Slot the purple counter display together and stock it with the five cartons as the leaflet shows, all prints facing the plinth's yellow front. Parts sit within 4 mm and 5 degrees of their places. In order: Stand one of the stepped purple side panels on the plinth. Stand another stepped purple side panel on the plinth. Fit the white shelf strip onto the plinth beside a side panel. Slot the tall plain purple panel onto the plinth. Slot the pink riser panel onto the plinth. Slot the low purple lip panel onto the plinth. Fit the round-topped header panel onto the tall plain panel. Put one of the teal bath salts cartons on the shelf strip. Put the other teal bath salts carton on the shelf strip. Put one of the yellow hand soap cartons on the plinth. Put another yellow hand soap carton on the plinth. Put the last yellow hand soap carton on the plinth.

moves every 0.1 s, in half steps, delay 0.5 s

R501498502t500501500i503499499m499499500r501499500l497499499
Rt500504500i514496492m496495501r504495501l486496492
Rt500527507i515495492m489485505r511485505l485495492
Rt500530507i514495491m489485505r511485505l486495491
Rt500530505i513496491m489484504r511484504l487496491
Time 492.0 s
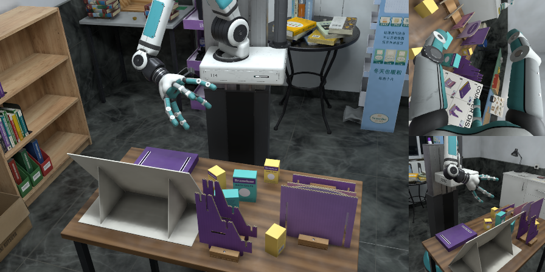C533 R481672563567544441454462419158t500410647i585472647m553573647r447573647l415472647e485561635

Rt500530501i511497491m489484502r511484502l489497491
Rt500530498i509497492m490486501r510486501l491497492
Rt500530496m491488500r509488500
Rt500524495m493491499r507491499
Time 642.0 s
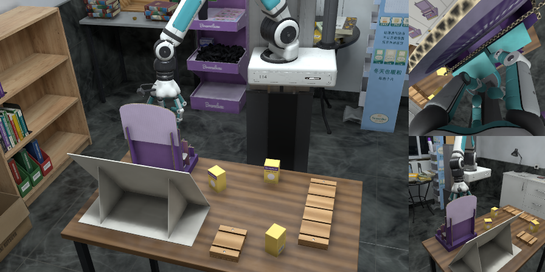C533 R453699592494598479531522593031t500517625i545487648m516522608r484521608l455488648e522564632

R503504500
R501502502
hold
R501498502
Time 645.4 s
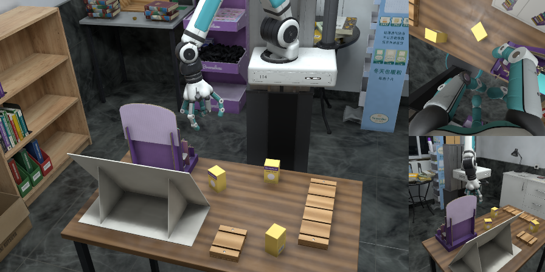C533 R491699584522597489429524566031t500517625i555483647m516522608r484521608l445483647e532560628

R554524462504438485500
R554524462504438485500
R554526462503440483500
R556528461505440482500
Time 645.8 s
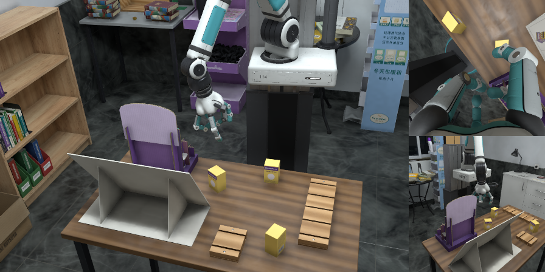C533 R502704577531595503410528533031t500517625i555483647m516522608r484521608l445483647e530564620

R554528462505438482500
R555530464503440481500
R556532466505440479500
R556532466505440479500
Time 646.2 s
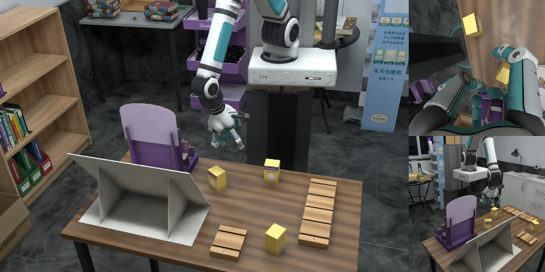C533 R514710569535591522408537490031t500517625i555483647m516522608r484521608l445483647e529570607

R555534467506440477500
R557538473506442477500
R555550488507446478500
R552560505506454481500
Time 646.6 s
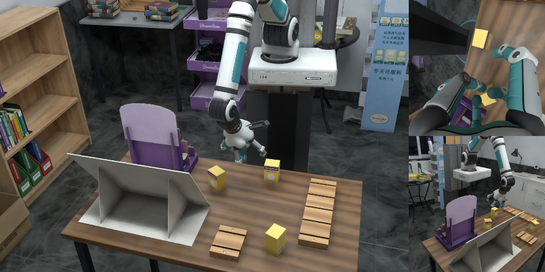C533 R526716562533585541427550454031t500517625i555483647m516522608r484521608l445483647e532580592

R536556521504472488500
R518542529
R506522523
hold
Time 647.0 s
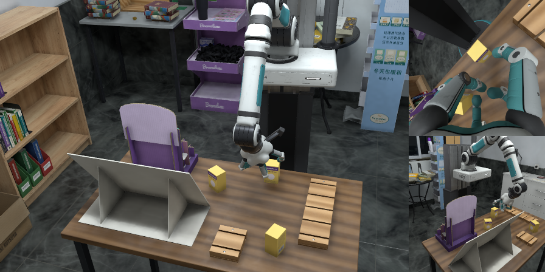C533 R537724555524578558463562431031t500517625i555483647m516522608r484521608l445483647e539592579

hold
hold
hold
hold
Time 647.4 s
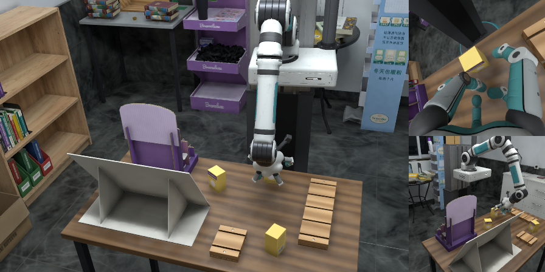C533 R544735559519575564480567428031t500517625i555483647m516522608r484521608l445483647e544601572

R495498503
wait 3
Ri490503500l510503500
Ri486504500l514504500
hold
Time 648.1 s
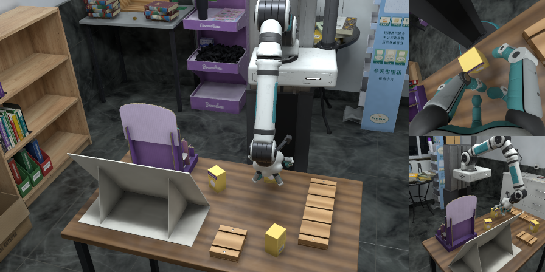C533 R544735560519575563479566428031t500517625i555483647m516522608r484521608l445483647e544601572

hold
hold
hold
hold
hold
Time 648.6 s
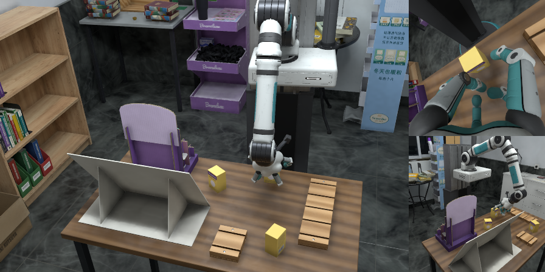C533 R544735560519575563479566428031t500517625i546485647m516522608r484521608l455485647e544601572

hold
R500506507502500499500
R500512514
R503516518
R503516518
R504516517
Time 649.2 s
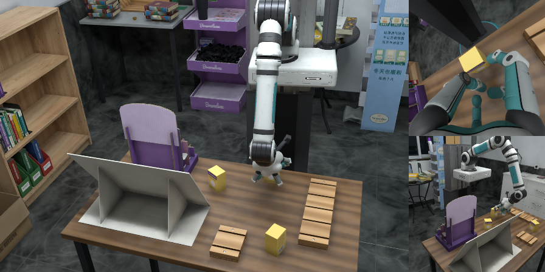C533 R544735560519575563479566428031t500517625i541487647m516522608r484521608l459487647e544601572

R502512513
R501506509
hold
hold
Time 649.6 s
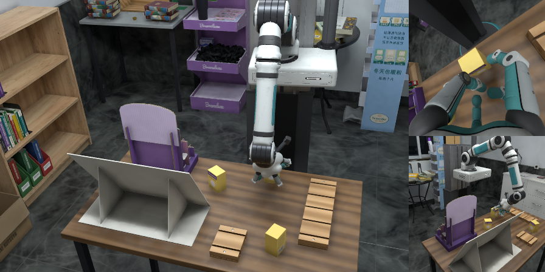C533 R544738563519574564480567429031t500517625i541487647m516522608r484521608l459487647e544603571

hold
Ri493502502l507502502
hold
Ri484505495l516505495
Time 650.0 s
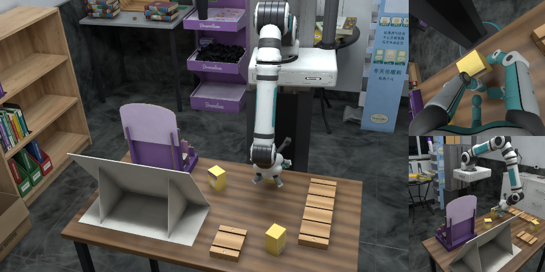C533 R545740564519574564480567429031t500517625i541487647m516522608r484521608l459487647e544604571

Ri484505494l516506494
Ri484505494l516506494
Ri484504493l516504493
Ri484503493l516502493
Ri484502493
hold
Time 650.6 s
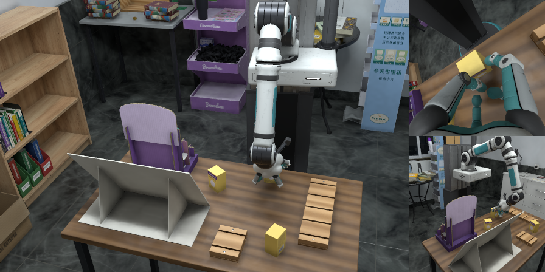C533 R545740564519574564480567428031t500517625i532490647m516522608r484521608l468490647e544604571

hold
R498476504
R495450506500506500500
R479432519498526501500
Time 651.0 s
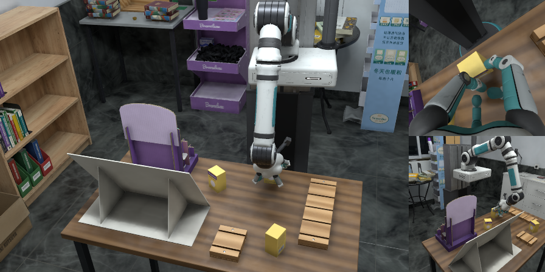C533 R545740564519574564480567429031t500517625i531492646m516522608r484521608l469492646e544604571

R464430535498548501500
R453446545500560500500
R450464547500566500500
R448474548500568500500
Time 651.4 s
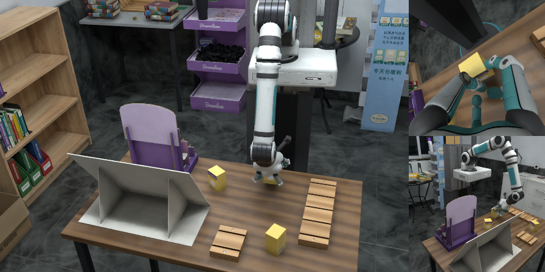C533 R545735564520574564478567429031t500517625i531493646m516522608r484521608l469493646e544600573

R447476549502568499500
R449478553502566499500
R449480553500566500500
R449482553501566502500
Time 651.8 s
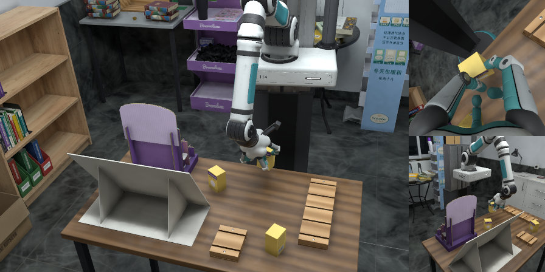C533 R537724572543575550451566443031t500517625i531493646m516522608r484522608l469493646e531588585

R447482554503568500500
R448484555500566500500
R450484554500566500500
R450484554500566500500
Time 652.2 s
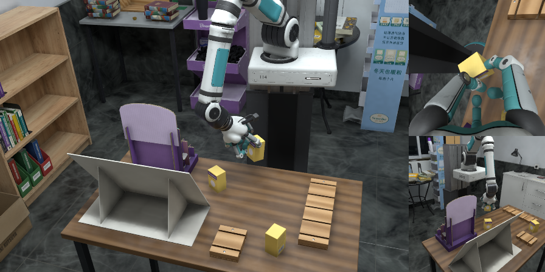C533 R526720582562575523430566474031t500517625i531493646m516522608r484521608l469493646e517581601

R449486553501566502500
R447486554501566502500
R447484554498568501500
R444484553498568501500
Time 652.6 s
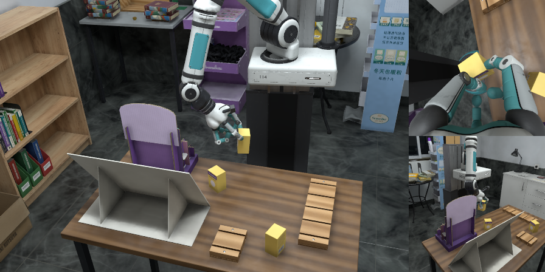C533 R516717591566575494425566506031t500517625i531493646m516522608r484522608l469493646e511578614

R444486553498566501500
R442486553498566501500
R441486551498568501500
R439488549498568501500
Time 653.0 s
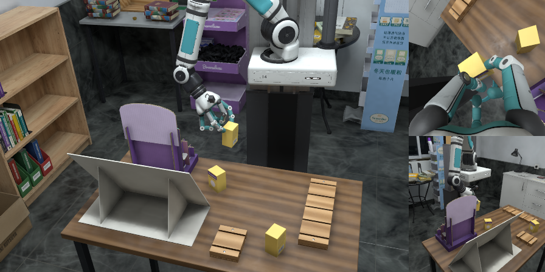C533 R503714603552575459440566546031t500517625i531493646m516522608r484521608l469493646e507572637

R438490548497566500500
R438494543494566499500
R437498536490564500500
R440512520487558499500
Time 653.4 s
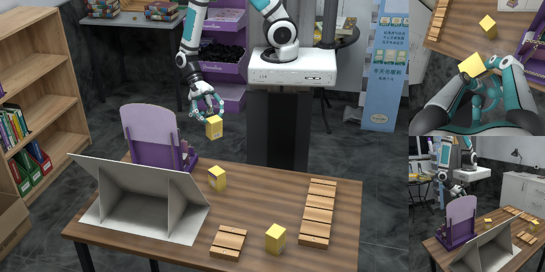C533 R489711614525574438469567568031t500517625i531493646m516522608r484522608l469493646e510569651

R445528502490548500500
R463536485493528500500
R482534474
R495522479
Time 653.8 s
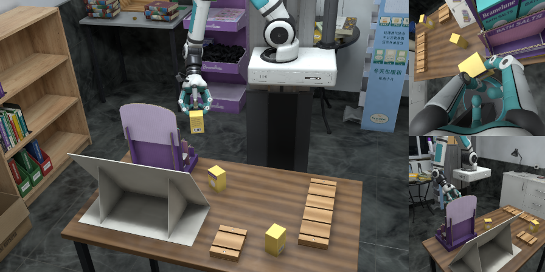C533 R476710622497572431501569572031t500517625i531493645m516522608r484522608l469493646e512569658

R500506490501500502500
hold
R503498500
hold
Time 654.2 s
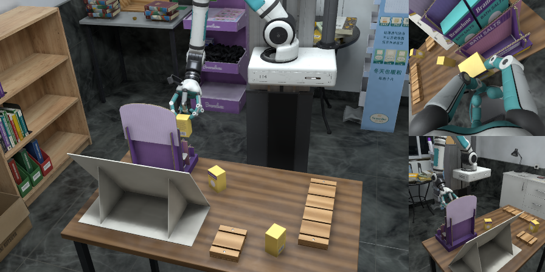C533 R465716621478567429521574564031t500517625i531493645m516522608r484521608l469493646e504575660

hold
R503498498
hold
hold
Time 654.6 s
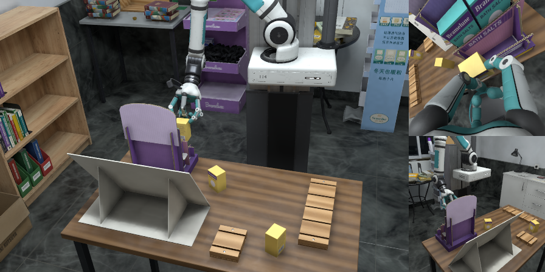C533 R465717620477567430521574564031t500517625i531493645m516522608r484521608l469493646e503576660

hold
R498502487500502503500
R494506475501504504500
R491508460500504503500
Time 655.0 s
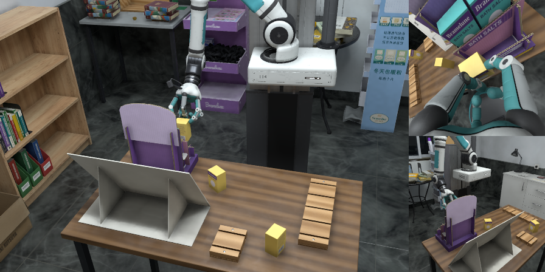C533 R465717620477567430521574564031t500517625i531493645m516522608r484522608l469493646e503576660

R487506453
R485504450
R485504454
R492514471
R498526490
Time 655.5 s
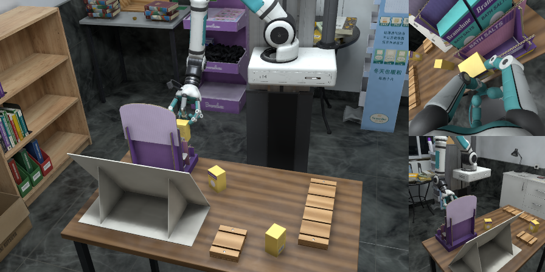C533 R464718616475567430521574564031t500517625i531493645m516522608r484522608l469493646e501577656

R502534499
R503538500
R503538500
R501536502
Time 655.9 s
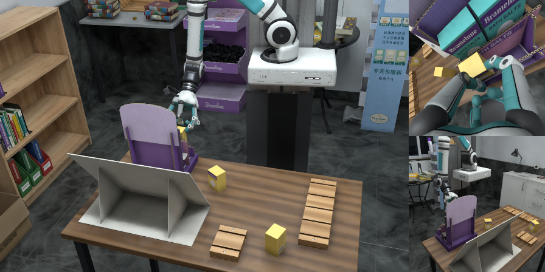C533 R461720606475567430521574563031t500517625i531493645m516522608r484521608l469493646e498579649

R503526500
R503516500
hold
hold
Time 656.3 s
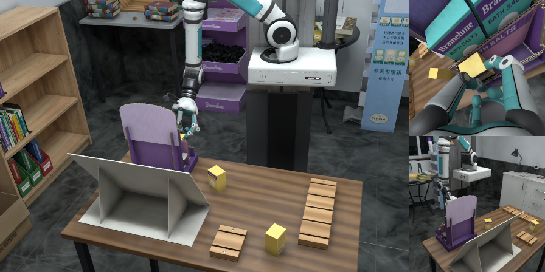C533 R461728606474567430521575563031t500517625i531493645m516522608r484522608l469493646e492586649

hold
Ri505498500l494498500
Ri509497499l491497499
Ri507498498l492497498
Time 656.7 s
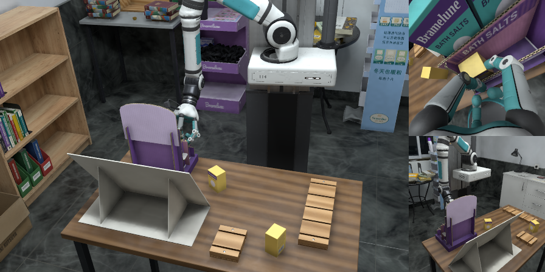C533 R461733606474567430521575563031t500517625i532493646m516522608r484521608l469493645e490590650

R502500499i509497499l491497499
Ri505498501l489496500
Ri502498502l495497502
Rl500498503
Ri498499501
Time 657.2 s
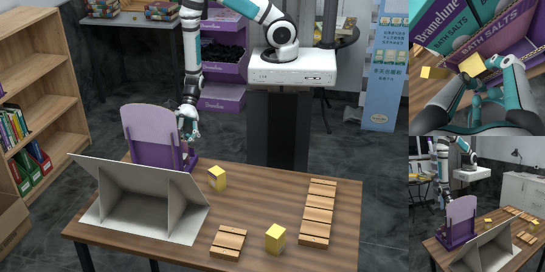C533 R461733606474567430521575563031t500517625i537491645m516522608r484521608l465491644e489590650

Ri499499501l503500501
hold
hold
R507482517l501500500
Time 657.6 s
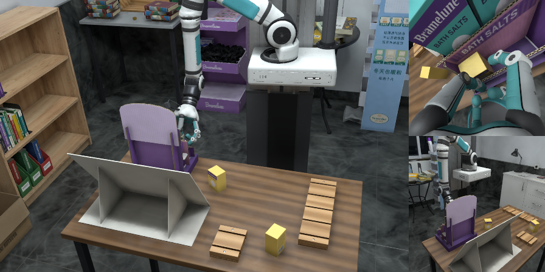C533 R461733606474567430521575563031t500517625i542488646m516522608r484521608l455487645e489590649

R516464533501498502500
R529444541505488504500
R544434535510476508500
R552438508516460513500
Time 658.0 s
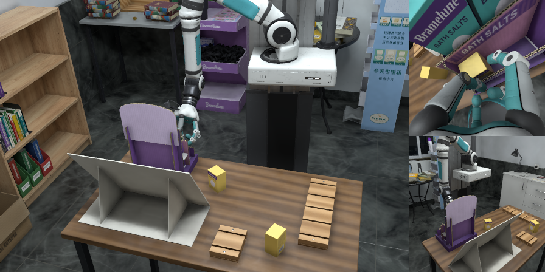C533 R461733606474567430521575563031t500517625i541487647m516522608r484521608l458487646e489590649

R553450478521446517500
R551460457521438520500
R546466451517434517500
R544474448513434515500
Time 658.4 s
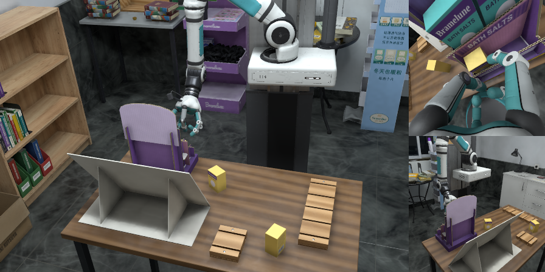C533 R465725613477568430516573566031t500517625i541487647m516522608r484522608l459487646e495584654

R540480445512434514500
R538484442511434512500
R533488438510432510500
R530492435510432510500
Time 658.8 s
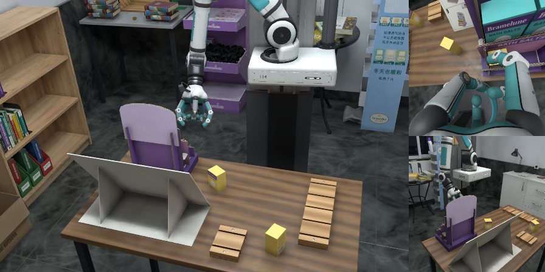C533 R477715608494576435478563575031t500517625i541487647m516522608r484522608l459487646e508571650

R528496435508434509500
R525500431510434508500
R521504429512434506500
R517510427513434505500
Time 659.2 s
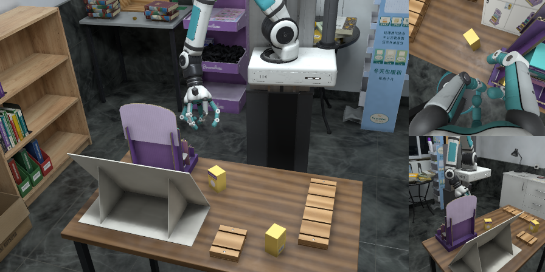C533 R486711596516582445438552559031t500517625i541487647m516522608r484522608l459487646e515566640

R512514426514434502500
R503520427514434500500
R494526429516434499500
R481532430517436496500
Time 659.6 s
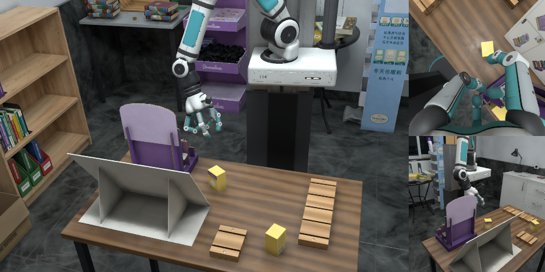C533 R492711580535588468412543520031t500517625i541487647m516522608r484521608l459487646e517569625

R470540436515436494500
R467556452516440491500
R473570468516448491500
R493568490508468494500
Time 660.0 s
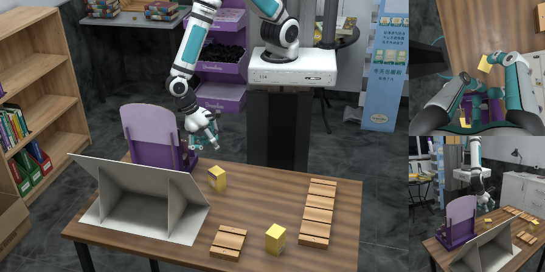C533 R493716565543590498412542480031t500517625i541487647m516522608r484521608l459487646e514579608

R511554509502488499500
R514526512
R507508507
hold
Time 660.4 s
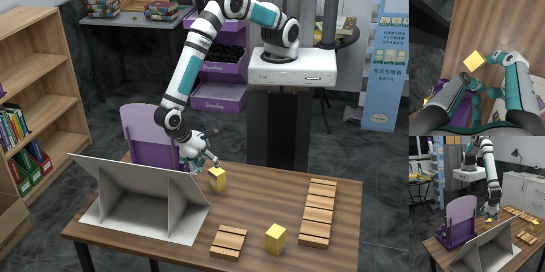C533 R487725556543586526428550453031t500517625i541487647m516522608r484522608l459487646e510595594

R500498500500500500500
hold
R501498502
hold
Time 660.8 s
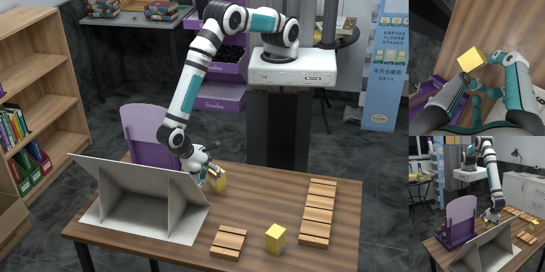C533 R488735556542585532433553447031t500517625i541487647m516522608r484522608l459487646e508606588

hold
hold
R501498504
hold
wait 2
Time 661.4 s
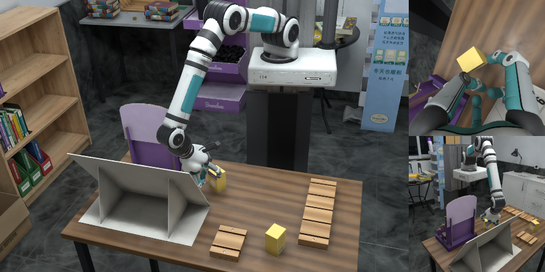C533 R488735556542585532433553447031t500517625i541487647m516522608r484522608l459487646e508606588

R503504505
R506510508
R508514509
R507514507
R509514506
R507512507
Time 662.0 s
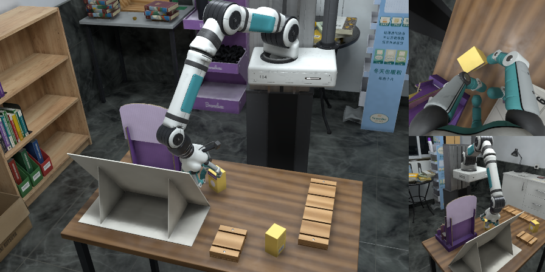C533 R488735557542585532433553447031t500517625i541487647m516522608r484522608l459487646e508606588

R506508505
hold
hold
hold
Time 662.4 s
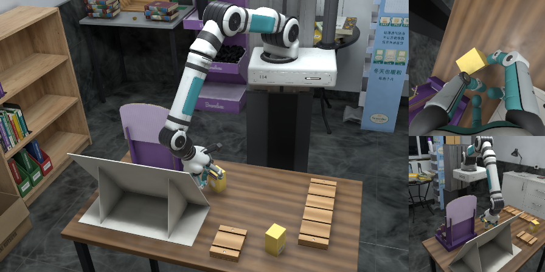C533 R489738558542585532433553447031t500517625i541487647m516522608r484522608l459487646e507607588

Ri493502502l507502502
hold
Ri484505495l516505495
Ri483505494l516505494
Ri484505494l516505494
Ri484503493l516503493
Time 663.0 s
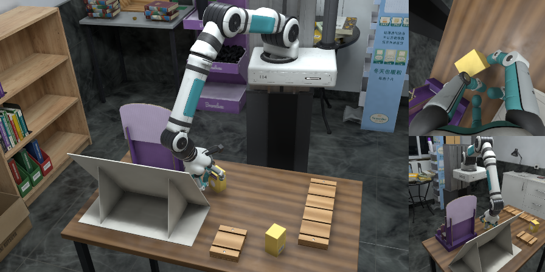C533 R490740559542585532433553447031t500517625i541487647m516522608r484522608l459487646e507608587

Ri483501493l516502493
hold
Rl516501493
hold
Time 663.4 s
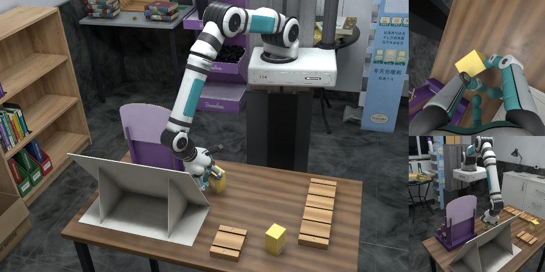C533 R490740559542585532433553447031t500517625i532492646m516522608r484522608l468492646e507608587

hold
R501474502
R503448505501504502500
R514416520500520503500
R524400537500536503500
R526402555500552503500
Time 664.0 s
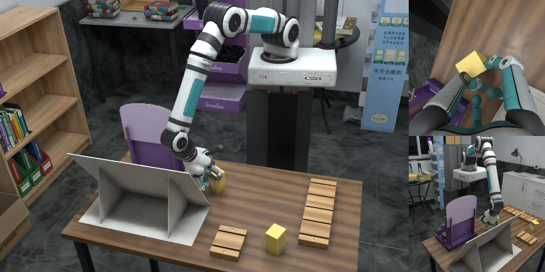C533 R490740559542585532433553447031t500517625i531492646m516522608r484522608l469492645e507608587

R523420564501562502500
R514438569500566500500
R502450569499568498500
R489460571499568496500
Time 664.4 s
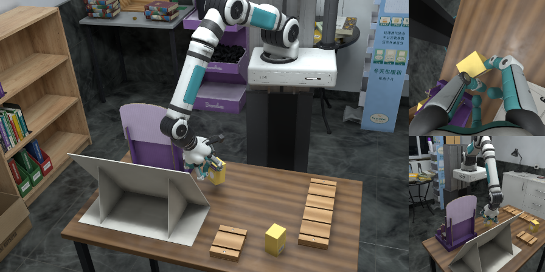C533 R493724562544586526426551457031t500517625i531492646m516522608r484522608l469493645e511593595

R481470574499566496500
R472478575499566498500
R468484576499564498500
R460488576499564498500
